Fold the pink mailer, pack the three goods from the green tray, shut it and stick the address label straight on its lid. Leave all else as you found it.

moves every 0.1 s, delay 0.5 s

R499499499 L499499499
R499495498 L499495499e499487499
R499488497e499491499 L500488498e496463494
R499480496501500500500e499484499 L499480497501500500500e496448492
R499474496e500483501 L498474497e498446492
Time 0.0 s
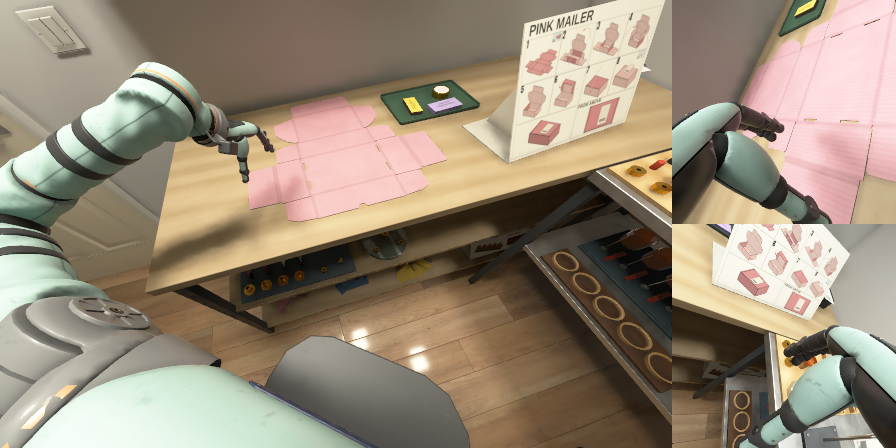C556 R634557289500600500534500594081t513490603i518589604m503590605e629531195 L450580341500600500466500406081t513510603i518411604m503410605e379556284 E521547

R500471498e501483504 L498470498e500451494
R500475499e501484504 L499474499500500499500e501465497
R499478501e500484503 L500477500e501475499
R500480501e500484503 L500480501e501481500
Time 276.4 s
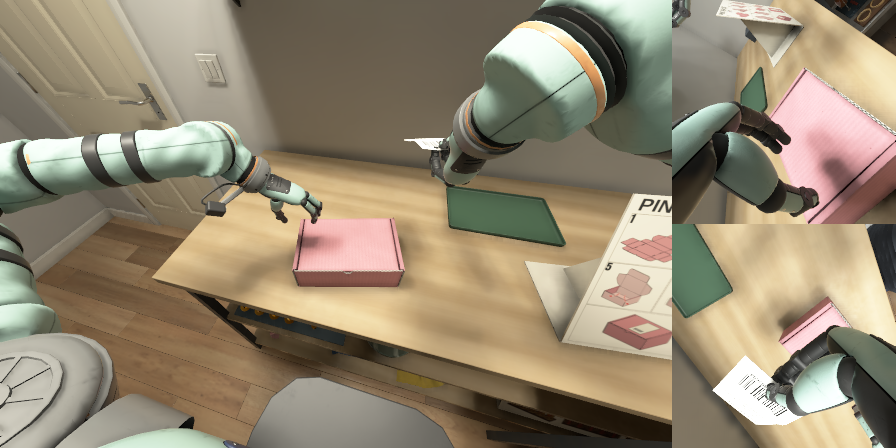C549 R541547325502527596500596473000t513535603i516543605m503543604e604530270 L479586328505599514400504503049t513492604i517430605m503430605e388537294 E518542

Rt502515492i500490495
R499500498i498492497
R485514497498502501500t500516493i496493497
R470531495496504501500t500510497i496496499m501496498e478504520
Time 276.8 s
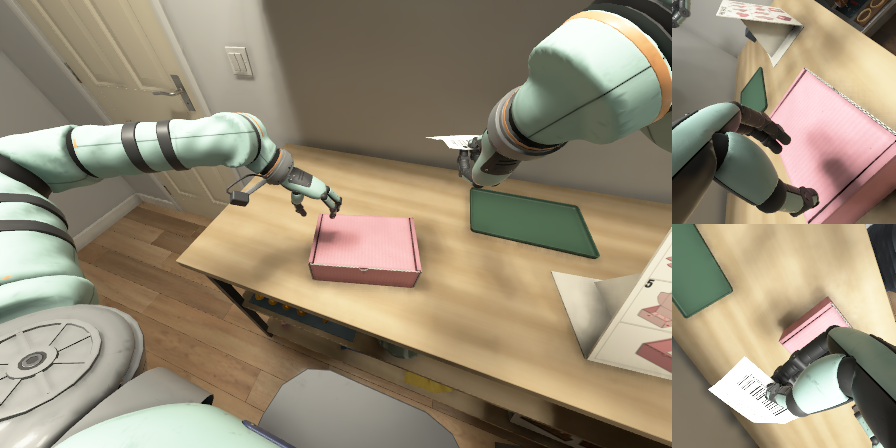C549 R547546323507527596498596473000t513535603i517542605m503544605e606530264 L485586329506599514400504509049t513492604i517430605m503430605e392537300 E521542

R463538495495504501500i497493497e473500521
R461540494494504501500t501511496i498489495m501495497e469503522
R463540493495504502500t501514495i498486494m501494497e467506521
R465540493495503502500t501516493m501493496e468510519
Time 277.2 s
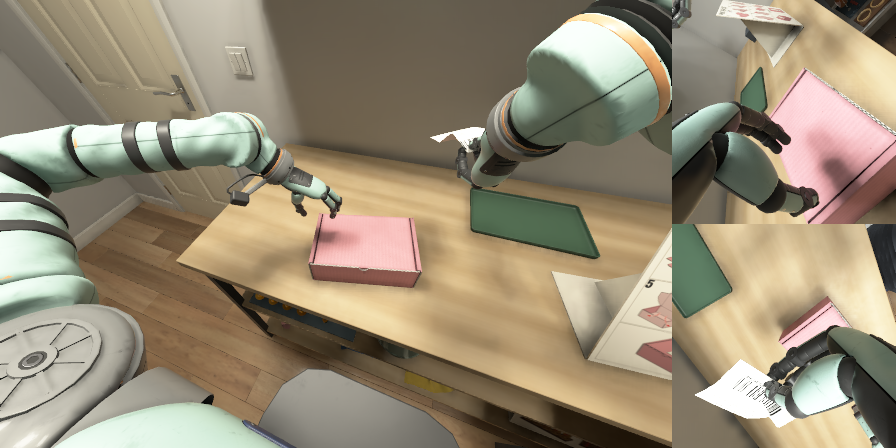C549 R546548323508528596498596473000t514536602i521542605m502544605e606530264 L485586329506599514400504509049t513492604i517430605m503430605e392537300 E521542

R470540494496502501500i496488495e471511516
R476541495498501501500t500517493i494491496e476511512
R482538495t502514494i495491496m500496498e481512509
R488532495t504514495i497488495e486510506
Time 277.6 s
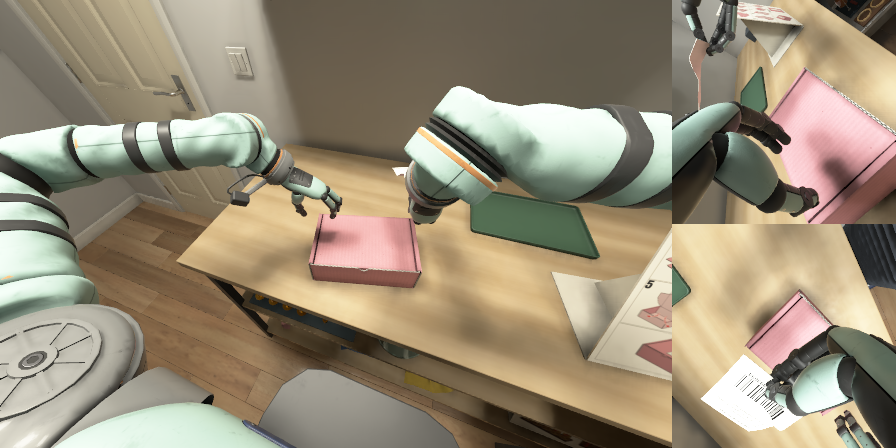C549 R530566320514535593495594465000t514536603i519543605m503544605e594531273 L485586329506599514400504509049t513492604i517430605m503430605e393537300 E521542

R494525497i498485493m501496498e492505503
R499518498
R501515498
R501514499 L502499499t500498500i500502500m500502500
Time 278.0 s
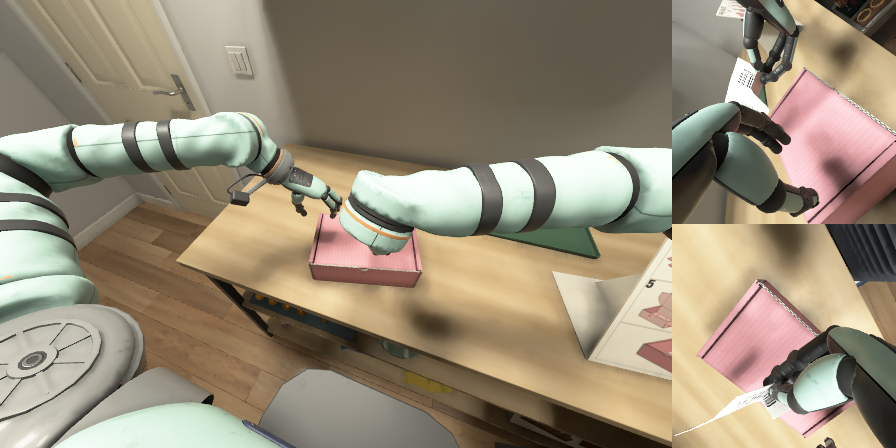C549 R517584318517539591492592462000t512539602i519541605m503542604e581534280 L485586329506599514400504509049t513492604i517430605m503430605e393537300 E521542

R501508499t506515493m500494497 L511502502t500495500i500503500
L520505506t500498500i500501500
L525507508t500498500i500502500m500501500
L526507507t500491499i500507499m500504499
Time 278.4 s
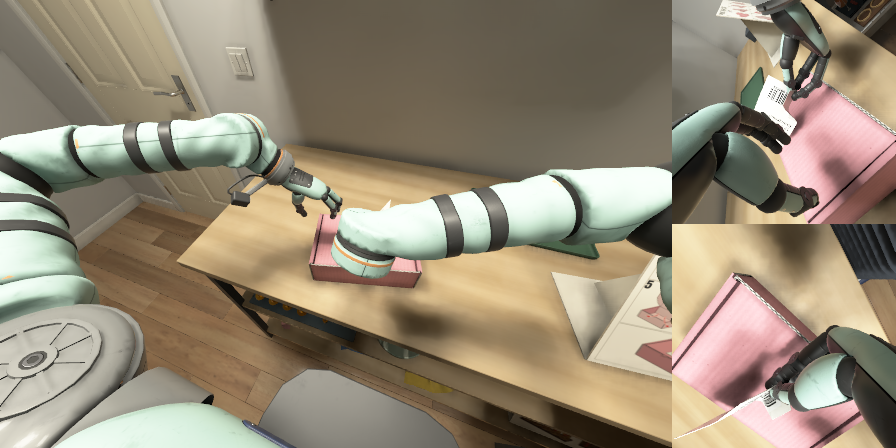C549 R515596318516539591492592462000t511539603i518541605m504542604e576538282 L485586329506599514400504509049t513492604i517430605m503430605e393537300 E521542

L526506507t500496500i500504500m500504500
L526506507t500496500m500502500
L526507507t500490499i500506500m500504500
L525507507t500497500i500504500
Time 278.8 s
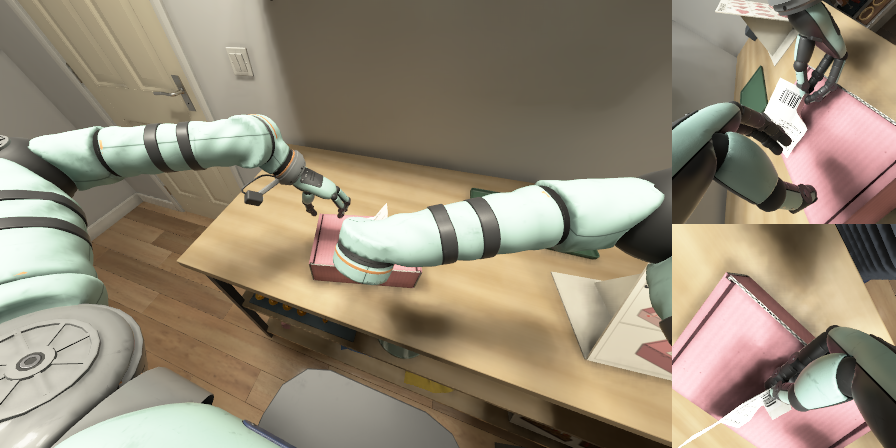C549 R515599318516539591492592461000t511539603i518541605m503542604e576541282 L491588332505599514400504509044t513489604i517432605m504432605e396540304 E521542

L525508505t500498500i500504500m500505500
L524511503i501500500m500500501
L522515500t500494499i500505499m500501500
Rt507515494 L519519496t500501500i500501500m500501500
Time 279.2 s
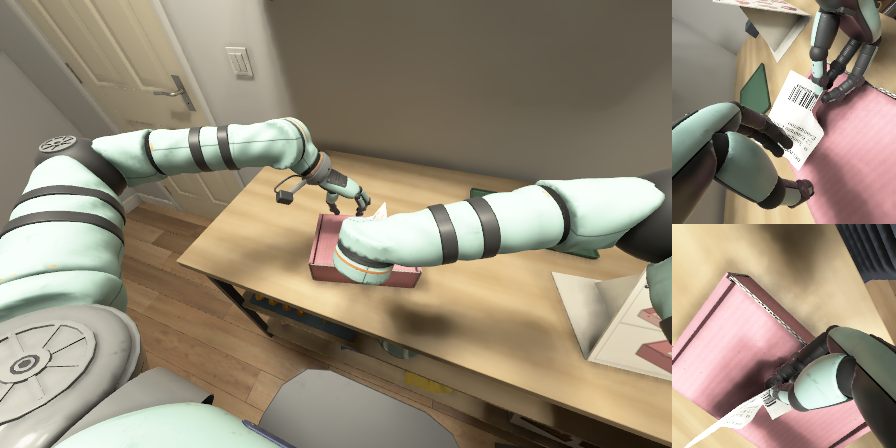C549 R515599318516539591492592461000t511539603i518541605m503542604e576541282 L502592336505599513400504509035t513483604i517436605m504435605e406544312 E521542

R500499500 L512516496t500497500i500502500m500503500
R500499501 L504510498t500503501i500499501
R501498501 L500508498
R501498501t506512495i498488495m501496498 L500508498500500500500i500499500
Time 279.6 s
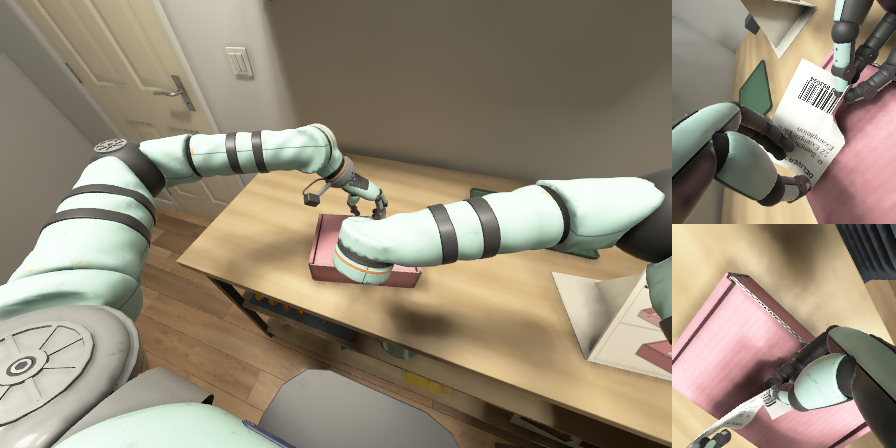C549 R515599318516539591492592461000t511539603i518541605m503542604e576541282 L513597339505599513400504509027t513479604i518440605m504438605e416549318 E521542

Rt502505498i499495498m500499499 L501505498
R500499499500500500500t499499500i499499500m500501500
Rt499499500i499501500m500502500
Rt500499500i500502500m500502500 Lt501501500i500499500
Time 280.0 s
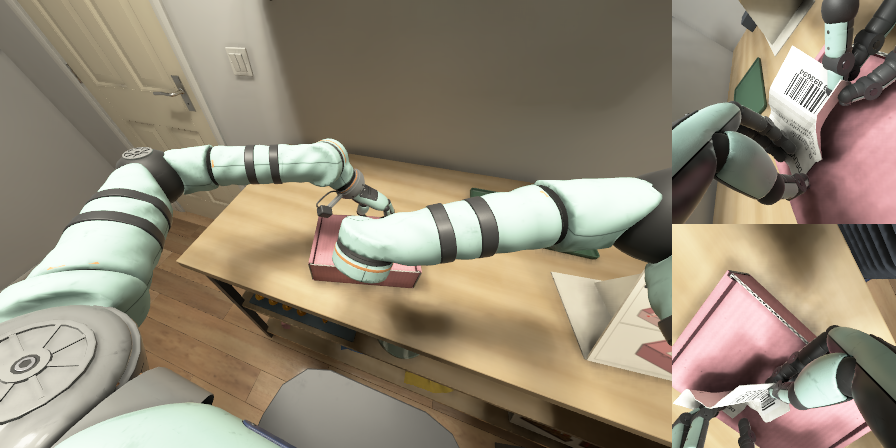C549 R515599318516539590492592461000t511539604i518542605m503541604e576541282 L517604338506599514400504509023t513478604i518442605m504442605e421553319 E521542

Rt501498500i500504501m500502500 L500503500i500498500m500499500
R501498499t501495500i500509501m500505500
Rt502488500i501515499m500511500 Li500499500
Ri500514497m500512500 Lt501502501
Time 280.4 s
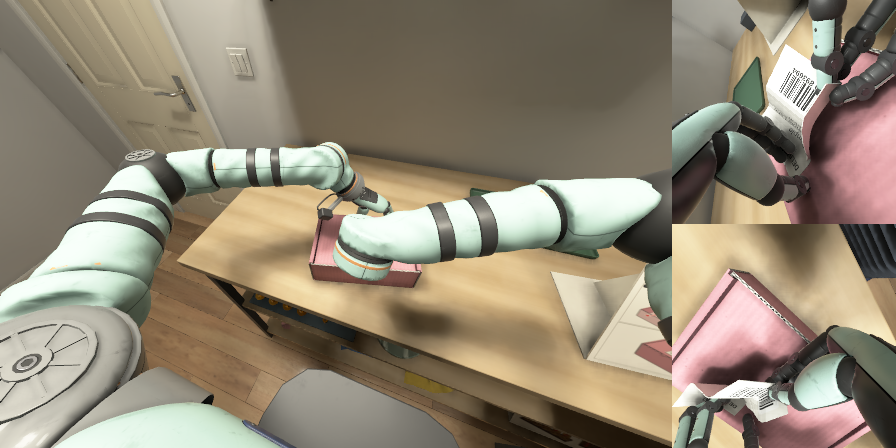C549 R515599319516539590492592461000t511537604i518542606m503542604e576541283 L517605338506599514400504509025t512479604i518442605m504442605e421554320 E521542

Rt501493500i500514496m501510500 Li500501500
Ri499511497m501507500
Rm501500500
Ri500502500m500496500 Lt501503501
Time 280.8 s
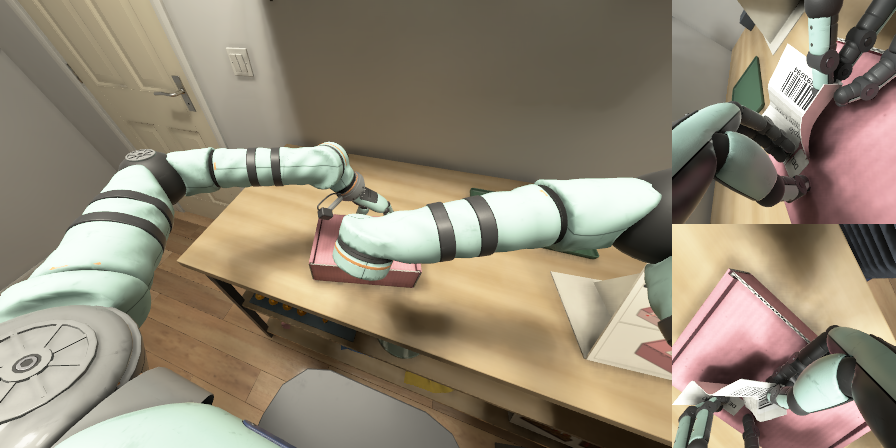C549 R515599319516539590492592461000t511533604i518545606m503547605e576541283 L517605338505599514400504509025t512479604i518441605m504441605e421554320 E521542

Ri500497500
Ri500495502m500496500
Ri500493502
Ri500494502m500498500
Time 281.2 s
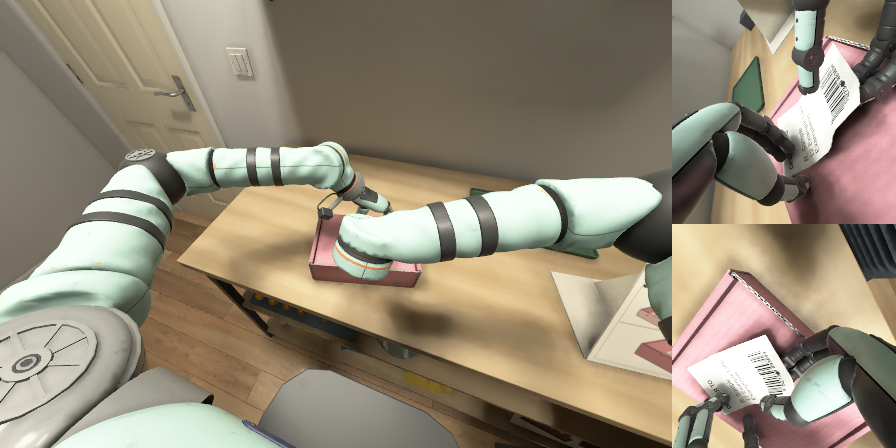C549 R515599319516539590492592461024t513525604i518561603m503559605e576541283 L517605338505599514400504509025t512479604i518441605m504441605e421554320 E521542

hold
hold
hold
Lt501503500
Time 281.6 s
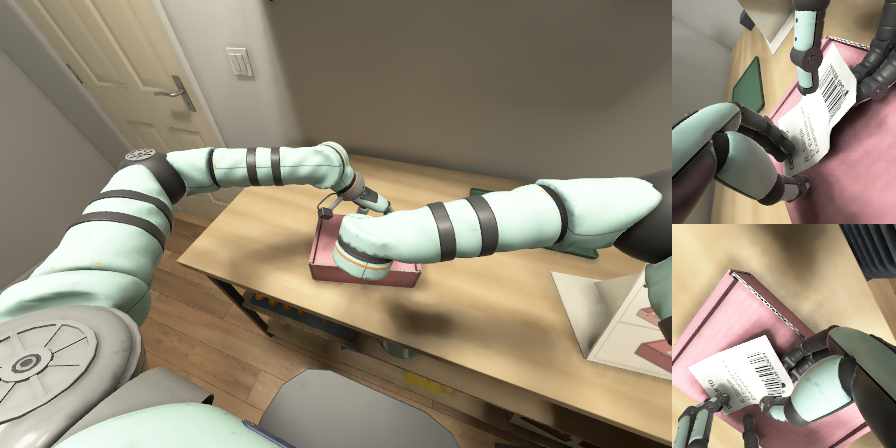C549 R515599319516539590492592461020t513524604i517559604m503555605e576541283 L517605338505599514400504509025t513479605i518442605m504441605e421554320 E521542

Rm500501501
hold
Lt501504501
hold
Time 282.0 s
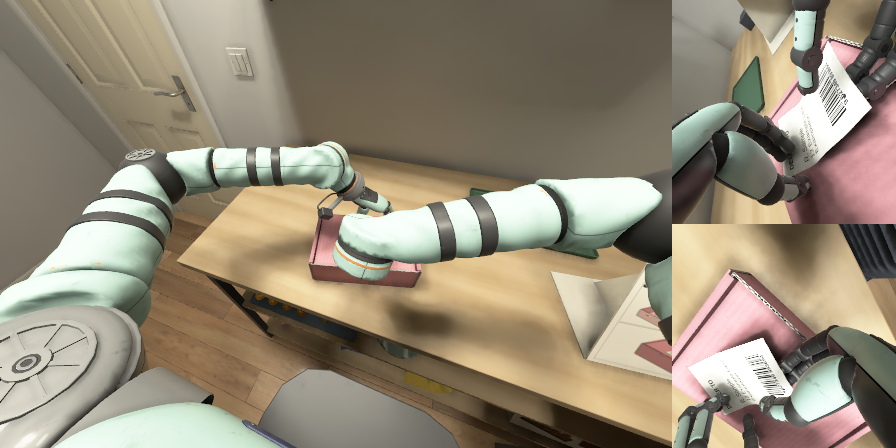C549 R515599319516539590492592461017t513524604i517555605m503553605e576541283 L517605338505599514400504509025t513479605i518442605m504441605e421554320 E521542

hold
R500499494
R499499488m500501499e498493500
R499499485e496488500
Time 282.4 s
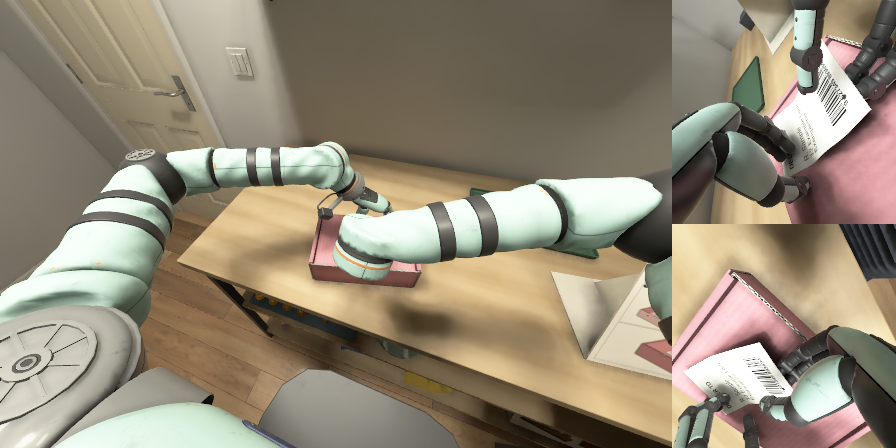C549 R515599319516539590492592461018t513524604i517554605m503554606e576541283 L517605338505599514400504509026t513480604i518442605m504441605e421554320 E521542

R500499485e497492500
R504497486
R510493487
R521486489 L500503499
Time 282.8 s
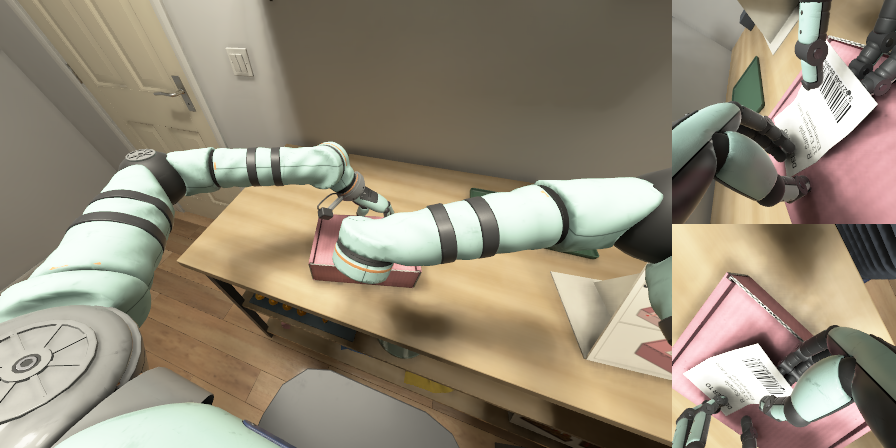C549 R515599317516539590492592461018t513525604i517554605m503554606e576541283 L517605338505599514400504509026t513480604i518442605m504441605e421554320 E521542

R532479490
R536477490
R534478491 Lt502505501
R521486494
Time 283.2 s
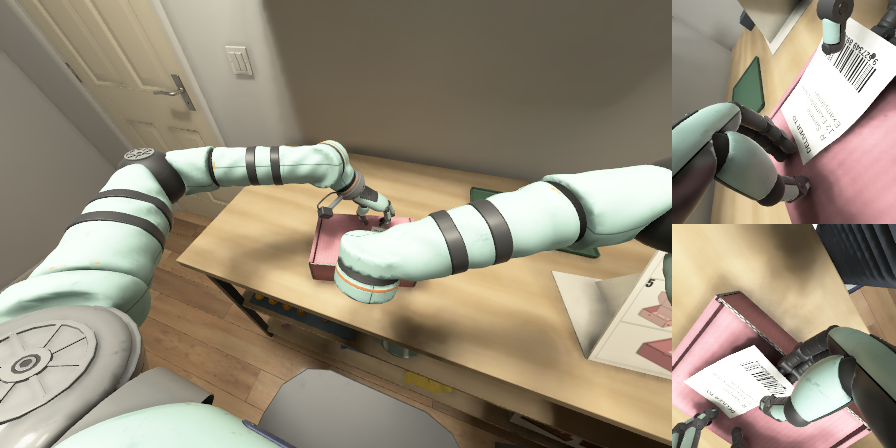C549 R516598311516539591492592462018t513525604i517554605m503555605e575536282 L517604338505599514400504509025t513479604i518442605m504441605e421554320 E521542

R507494498
Rm500499500
Rm500499501 Lt502503501
hold
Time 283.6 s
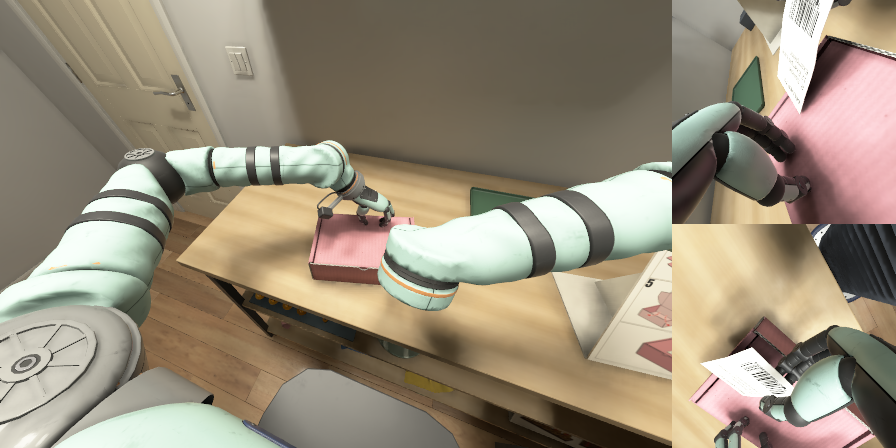C549 R529589307516539591492592462018t513525604i517554605m503555605e588530277 L517604338505599514400504509026t512480604i518442605m504441605e421554320 E521542

hold
hold
hold
Rm500498499
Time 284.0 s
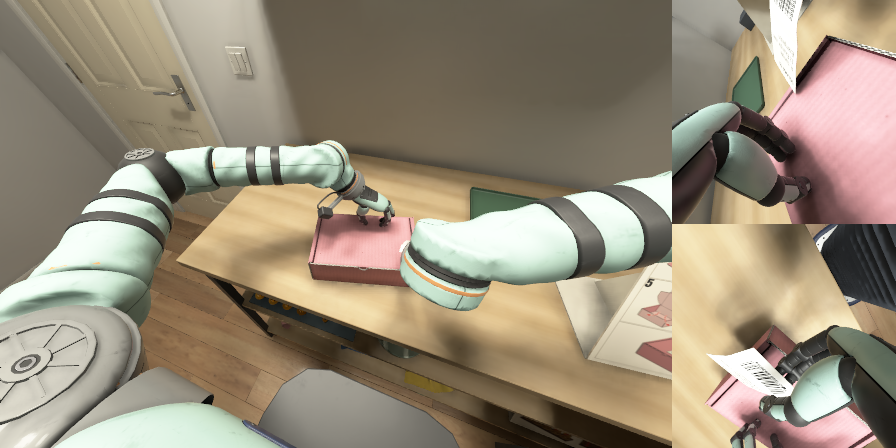C549 R532587306516539591492592461018t513525604i517554605m503555605e593528273 L517604338505599514400504509026t513480604i518442605m504441605e421554320 E521542

Rt500504500i500496500
hold
Rt500504500i500495500
Rt500504500i500495500
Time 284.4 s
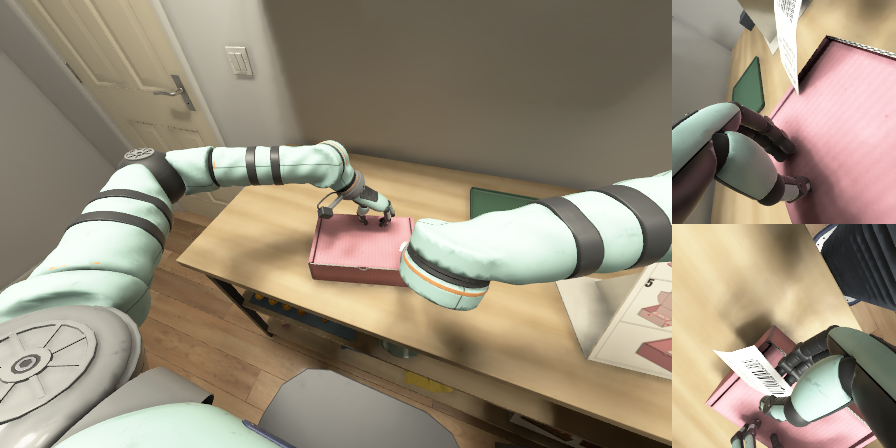C549 R532587306516539590492592461018t513525604i517554605m503554606e593528274 L517604338505599514400504509026t513480605i518442605m504441605e421554320 E521542

Ri500495500
Rt500504500i500495500
Rt500504500i500494500
Rt500504500
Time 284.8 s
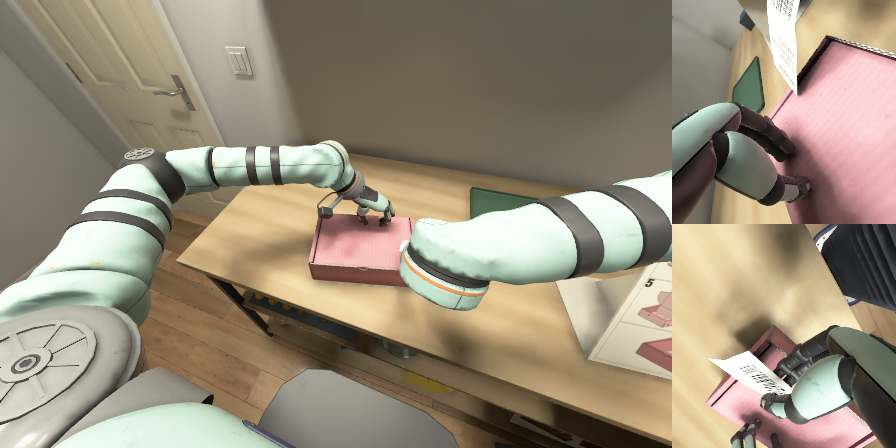C549 R532587306516539590492592461012t513528604i517551605m503552605e593528274 L517604338505599514400504509026t513480605i518442605m504441605e421554320 E521542

Rt500504500
hold
Rt500506498i500494498m500498500
Rt501512495i499490496m500496499
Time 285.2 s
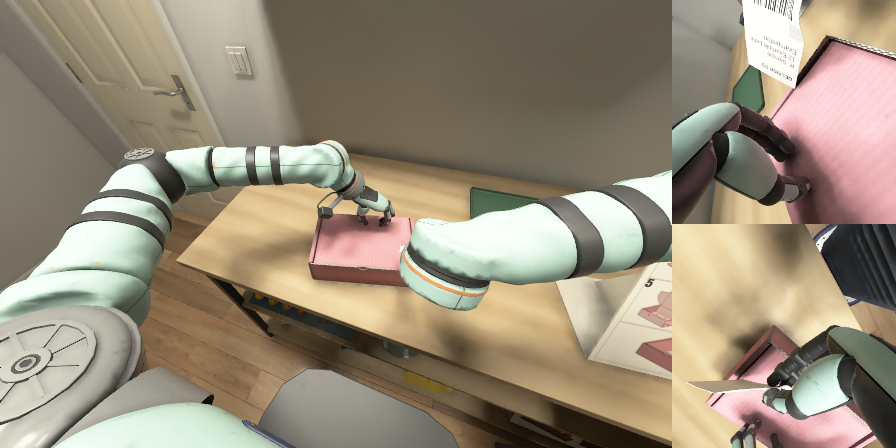C549 R532587306516539590492592461005t513531604i518546606m503552605e593528274 L517604338505599514400504509026t513480605i518442605m504441605e421554320 E521542

Rt502516492i498487494m500494497
Rt502512495i499490496m500497499 Lt502504501
R500497500t503509496 L499496499
R500494500t504509497i495492496m500498500 L499485499
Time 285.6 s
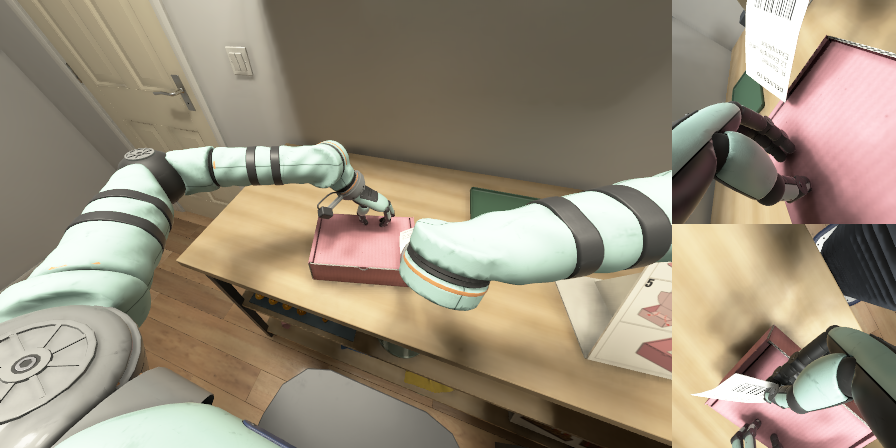C549 R532587306516539590492592461002t513534605i518543606m503552605e593528274 L517604338505599514400504509026t513480605i518442605m504441605e421554320 E521542

R500491499t503508497i497493497 L500471500t500501500
R500491497t504509497i498492496 L500463500t499498499
R500493497t506509497 L500471500500501500500t499497499
L500486499
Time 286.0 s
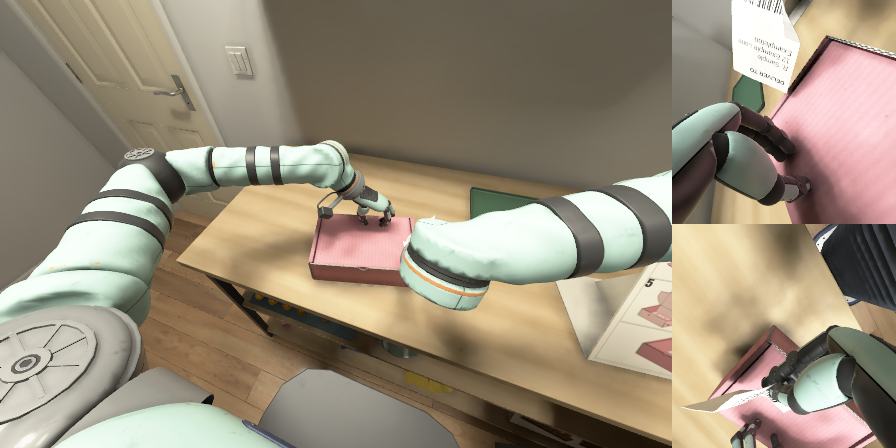C549 R532587306516539590492592461000t511539602i521539604m503548604e593528273 L517604338505599514400504509026t513480605i518442605m504441605e421554320 E521542

Lt499499500
hold
hold
hold
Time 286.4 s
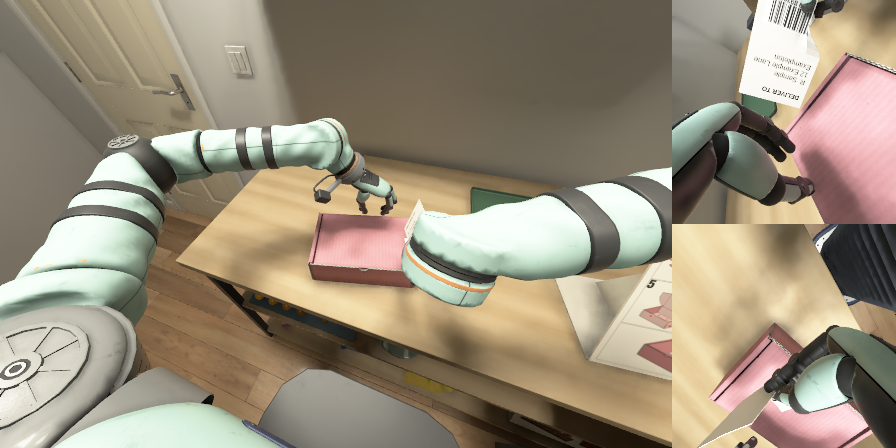C549 R532584306516539590492592461000t509540602i517539604m503548604e593526272 L516592338506599514401504509028t514482605i518442605m504441605e420548319 E521542

hold
hold
hold
R499499498500503507500
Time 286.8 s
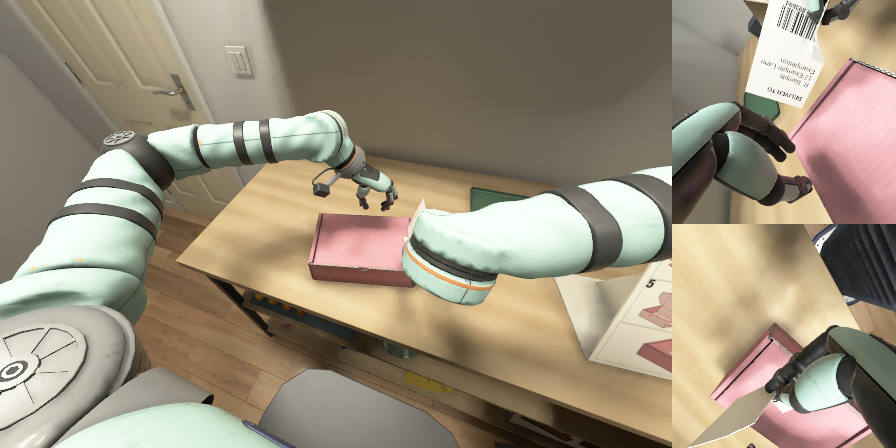C549 R532584306516540590492592461000t508540602i517539604m503548604e593526272 L516591338506599514401504510027t513481605i518442605m504441605e420547319 E521542

R498498498500505515500
R498498499500506518500t508509497m500497499
R498498499500506518500t508510496
R498498499501506517500
R497499499501506517500t508509497
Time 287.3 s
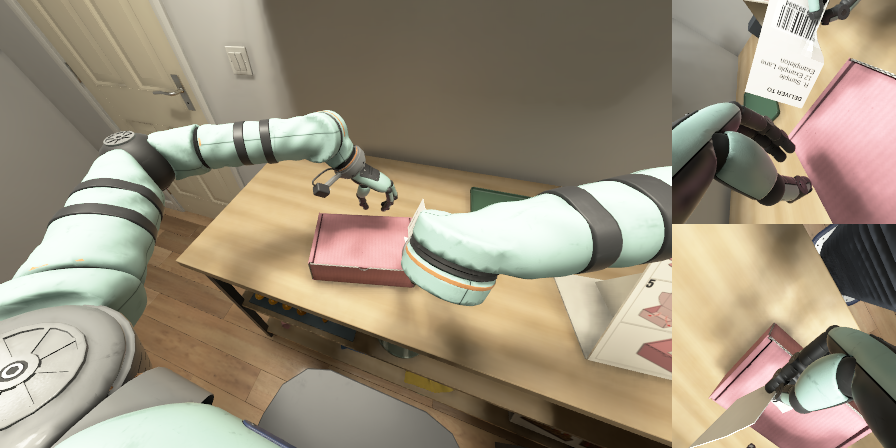C549 R532584306516539590492592461000t508540602i517539604m503548604e593526272 L516591338506599514401504510026t513480605i518442605m504441605e420547319 E521542

R497499499500506518500
R497499499500506518500t508510496
R498499499500506517500t508512495i500490496
R498498499501506517500t508510496i500492497e513522487
